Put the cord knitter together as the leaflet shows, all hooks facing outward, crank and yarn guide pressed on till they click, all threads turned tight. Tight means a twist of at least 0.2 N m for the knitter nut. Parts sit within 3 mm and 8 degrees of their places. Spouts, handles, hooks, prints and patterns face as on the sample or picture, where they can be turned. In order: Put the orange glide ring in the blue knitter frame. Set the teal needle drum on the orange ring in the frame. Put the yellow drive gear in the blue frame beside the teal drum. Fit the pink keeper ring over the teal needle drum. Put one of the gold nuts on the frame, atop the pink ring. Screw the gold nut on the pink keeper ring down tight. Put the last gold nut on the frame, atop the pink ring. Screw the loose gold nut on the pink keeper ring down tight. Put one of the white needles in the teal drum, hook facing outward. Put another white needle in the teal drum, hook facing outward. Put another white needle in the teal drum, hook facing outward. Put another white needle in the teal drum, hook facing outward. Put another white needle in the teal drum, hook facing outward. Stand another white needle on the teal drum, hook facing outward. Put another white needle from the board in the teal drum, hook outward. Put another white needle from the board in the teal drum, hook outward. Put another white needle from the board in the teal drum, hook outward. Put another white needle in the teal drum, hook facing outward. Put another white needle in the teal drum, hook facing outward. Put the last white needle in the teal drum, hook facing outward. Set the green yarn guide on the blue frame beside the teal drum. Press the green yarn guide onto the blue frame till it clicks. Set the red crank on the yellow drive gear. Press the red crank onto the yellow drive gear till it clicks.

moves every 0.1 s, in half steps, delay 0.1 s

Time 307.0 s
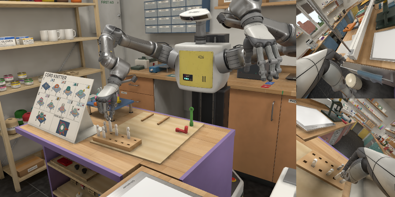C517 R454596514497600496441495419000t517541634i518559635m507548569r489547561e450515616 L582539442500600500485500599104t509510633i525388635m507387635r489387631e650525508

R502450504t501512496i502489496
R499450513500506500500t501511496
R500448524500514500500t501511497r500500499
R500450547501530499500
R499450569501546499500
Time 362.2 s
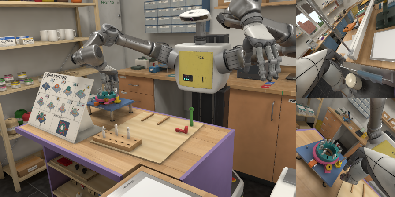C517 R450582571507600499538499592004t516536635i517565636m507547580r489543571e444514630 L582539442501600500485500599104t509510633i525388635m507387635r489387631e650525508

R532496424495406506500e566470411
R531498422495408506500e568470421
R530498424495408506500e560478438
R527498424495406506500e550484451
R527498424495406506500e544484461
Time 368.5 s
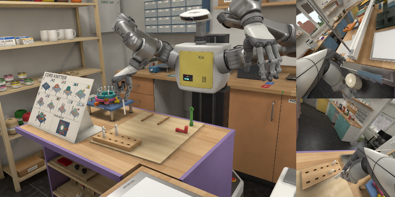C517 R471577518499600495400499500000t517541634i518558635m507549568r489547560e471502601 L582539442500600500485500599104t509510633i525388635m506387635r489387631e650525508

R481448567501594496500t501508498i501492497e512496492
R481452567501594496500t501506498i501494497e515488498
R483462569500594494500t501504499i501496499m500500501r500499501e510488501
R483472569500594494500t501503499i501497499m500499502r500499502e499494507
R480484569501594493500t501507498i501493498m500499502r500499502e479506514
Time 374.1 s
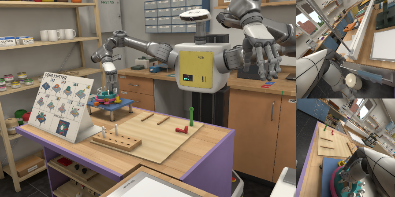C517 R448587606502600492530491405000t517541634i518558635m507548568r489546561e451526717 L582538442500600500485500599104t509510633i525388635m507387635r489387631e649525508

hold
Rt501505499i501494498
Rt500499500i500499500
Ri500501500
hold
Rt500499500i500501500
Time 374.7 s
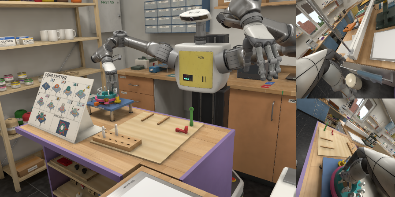C517 R448587606502600492530491405000t517540634i518559636m507548568r489546560e450526717 L582538442500600500485500599104t509510633i525388635m506387635r489387631e649525508

Rt500498500
Rt500497500i500502500
Rt500496500i500502499
hold
Rt499497500
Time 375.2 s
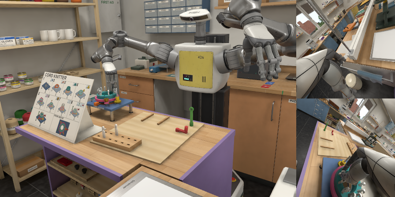C517 R448587606502600492530492405000t517539633i518561635m507548568r489546561e451526717 L582538442500600500485500599104t509510633i525388635m506387635r489387631e649525508

Rt499497501
Ri499501501
R501494501t499497501
R501488501
R500476500500498500500
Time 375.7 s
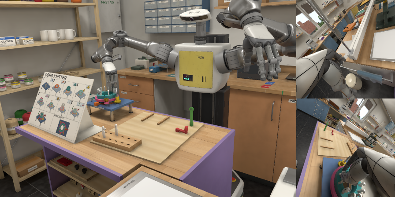C517 R448587606502600492530492405001t516537634i517562635m507548568r489546561e451526717 L582538442500600500485500599104t509510633i525388635m507387635r489387631e649525508

R501460499
R503456494500488500500t500501500i500501500m500500502r500499503
R505466486499474501500i500502500m500497504r500499506
R506480473499456504500m499499507r500497507
R507490460500438506500m499500505r500499506
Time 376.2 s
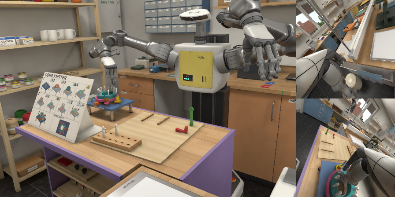C517 R448578604502600491539491409003t516536634i517563635m507547570r489545564e449524714 L582538442500600500485500599104t509510633i525388635m507387635r489387631e649525508

R508496450500422508500m500500503r500499504
R511500444500412508500m500500502r500500503
R510500442500408508500m500500502
R510498442499408507500m500500502
R512498443499406507500m500500502
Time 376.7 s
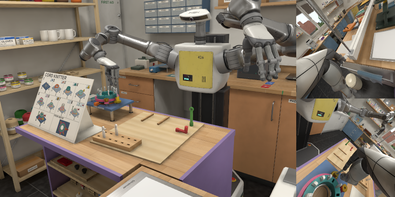C517 R450577591501600493591496458003t516536634i517565635m507546576r489543571e439516685 L582539442501600500485500599104t509510633i525388635m507387635r489387631e649525508

R512498443500406508500m500500502
R509498443500406508500m500500502
R509500443500408508500m500501502
R509500443500408511500e528496363
R509498443500408511500e540490371
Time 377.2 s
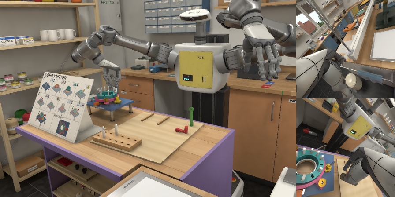C517 R453577575502600493590501543003t516536634i517565635m507546579r489543571e438516647 L582539442501600500485500599104t509510633i525388635m506387635r489387631e650525508

R509496443500406511500
R509498443500406508500e552488393
R508498444500408508500e563474406
R508498444499408510500e570460418
R505496445499406510500e567464434
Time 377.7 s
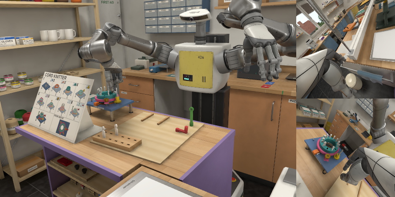C517 R455578559502600494525505597003t516536634i517565635m507547580r489543571e450512618 L582539442500600500485500599104t509510633i525388635m507387635r489387631e650525508

R505496445499406510500
R505500445499406510500
R505502445499406510500
R504508446498406509500
R503516443499404507500e517488491
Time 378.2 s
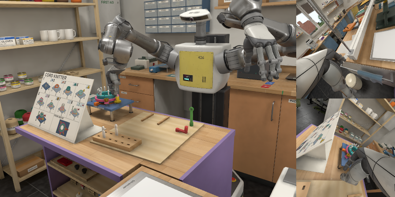C517 R458578543500600496442503581003t516536634i517565635m507547580r489543571e464505606 L582539442500600500485500599104t509510633i525388635m507387635r489387631e650525508

R503526443499404507500
R505532445499406507500
R503534443497406506500
R503534443499406504500
R505534445499406504500
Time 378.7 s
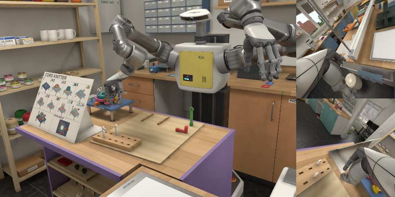C517 R460586527498600497400499507003t516536634i517565635m507547580r489543571e464504606 L582539442500600500485500599104t509510633i525388635m507387635r489387631e650525508

R506532446497406503500
R504530449497412503500
R502530456497424503500
R502524469496444502500
R501514482494464500500
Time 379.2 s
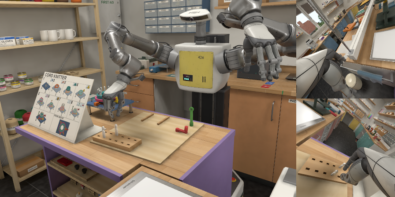C517 R461596512497600499427497432003t516536634i517565635m507547580r489543571e457513608 L582539442500600500485500599104t509510633i525388635m507387635r489387631e650525508

R498504490496480499500
R499500499497490500500
hold
hold
R499496501499500499500
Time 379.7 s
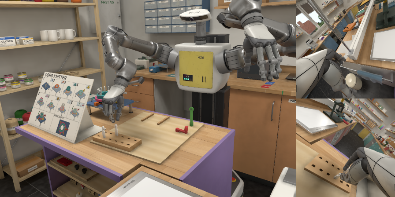C517 R462598509497600497441496420003t516536634i517565635m507547580r489543571e454516610 L582539442500600500485500599104t509510633i525388635m507387635r489387631e650525508

hold
hold
R499504504
R497510503500498500500
R497520503
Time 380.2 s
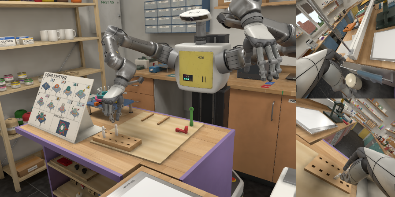C517 R462598509497600496441496420003t516536634i517565635m507547580r489543571e454516610 L582539442500600500485500599104t509510633i525388635m506387635r489387631e650525508

R500526503
R500524503
R500514503
hold
R502500504
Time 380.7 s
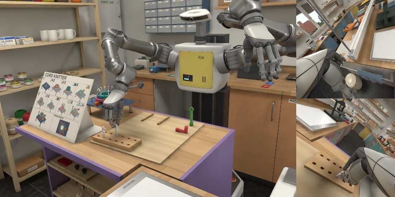C517 R461604509497600497441496419003t516536634i517565635m507547580r489543571e453519609 L582539442500600500485500599104t509510633i525388635m506387635r489387631e650525508

hold
hold
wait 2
R497498503
hold
R499498504
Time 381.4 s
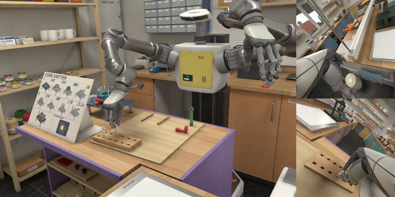C517 R461604509497600497441496419003t516536634i517565635m507547580r489543571e453520608 L582539442500600500485500599104t509510633i525388635m506387635r489387631e650525508

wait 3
Rt500502500i500497500
Rt500504500i500496500
Ri500496500
Rt500501499i500498499
Rt500506498i501493498m500500498r500500499
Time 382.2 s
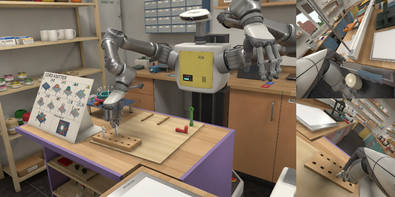C517 R461604509497600497441496419000t517540634i517561636m507547580r489543571e453519609 L582539442500600500485500599104t509510633i525388635m507387635r489387631e650525508

Rt501511497i502489496m500500496r500500497
Rt501512497i502488496
Rt501511497m500500497r500500497
Rt501510496m500500497r500500497
Rt501510496m500500497r500500497
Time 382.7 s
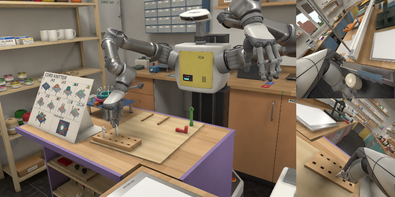C517 R461604509497600497441496419000t517541634i518559635m507547576r489543568e453519609 L582539442500600500485500599104t509510633i525388635m506387635r489387631e650525508

Rt501510496m500500497r500500497
R500494503t501511497m500500497r500501497
R500488503t501511497m500500497r500501497
R499476504t501511497m500500497
R499462504t501511496m500500497r500501498
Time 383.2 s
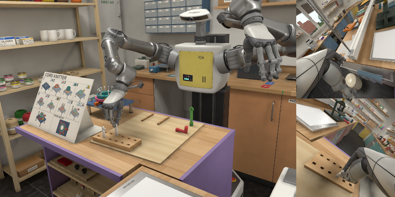C517 R461603509497600497441496419000t517541634i518558635m507548571r489544563e453519609 L582539442500600500485500599104t509510633i525388635m506387635r489387631e650525508

R499452510t501511496m500501497
R495448523t501511496r499501499
R493446546t501510496r499501499
R487448576500502500500t501510497
R481448603500504500500t501510497e477456587
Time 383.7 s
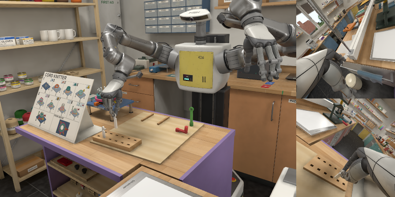C517 R460591514497600496441495419000t517541634i518559635m507549568r489546561e452513616 L582539442500600500485500599104t509510633i525388635m507387635r489387631e650525508

R478448624500506500500t501511497
R477448637500506500500t501511496
R476450641500506500500t501511496
R476460641t501511496i502490496
R476474641503504500500t501510496
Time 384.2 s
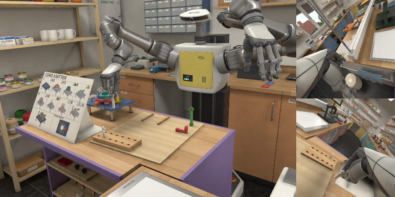C517 R455577545496600494438493422000t517541634i518559635m507549568r488546560e445502648 L582538442500600500485500599104t509510633i525388635m507387635r489387631e650525508

R476486641503506500500t501510496e494512636
R477494640501506501500t501510497
R480498631501504501500t500511497
R482500614503504500500t500511497
R485502584503504500500t501511496
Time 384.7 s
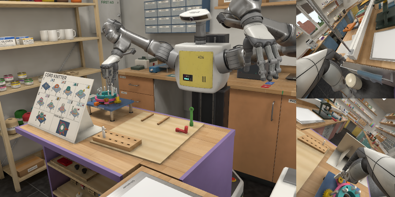C517 R448574582495600493435492425000t517541634i518558635m507549568r488546560e443508687 L582538442500600500485500599104t509510633i525388635m507387635r489387631e650525508

R492506553t501511496
R497506527t501511496
R499502513t501510496
Rt501510496
R502498504t501510497
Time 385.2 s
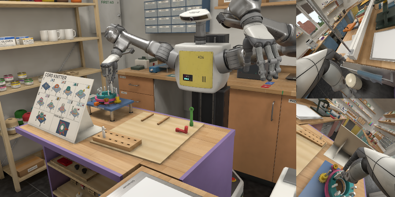C517 R446575595495600495433492426000t517542633i518559635m507549568r488546560e446514702 L582539442500600500485500599104t509510633i525388635m506387635r489387631e649525508

hold
hold
hold
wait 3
R501500501
hold
